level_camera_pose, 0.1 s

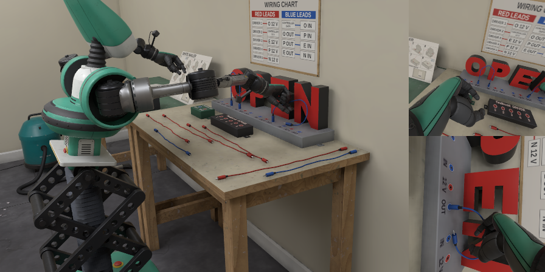R 315 467 1712, 64 70 -31, 46 -3 89, 11, tips 15 29 124, 15 66 125, 7 43 74, -10 40 66, -21 39 60. L -125 325 1965, 59 71 -40, -56 0 -83, 11, tips 15 -28 124, 15 -65 126, 6 -43 75, -10 -40 66, -21 -40 59. Base. Camera 578, -2 31 95, 100 6 0
R579617678564570469546497589011t500500500i500500500m500500500r500500500l500500500 L469581741559571460444500417011t500500500i500500500m500500500r500500500l500500500 B500500500

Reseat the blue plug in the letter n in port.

R579618678562571466551497586009t500502499i500497499 L469581741559571460444500417012l499500499
